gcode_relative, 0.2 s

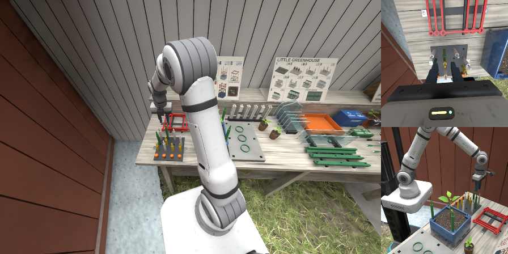R 564 109 191, -1 0 -100, -32 -95 1, 31. Base. Head -18 48. Camera -1 126 735, 64 -21 -74, -31 -95 0

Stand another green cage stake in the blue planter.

G91 G1 X0.6 Y0.8 Z-13.2 A-0.1 B0.1 C-1.4 S30.9
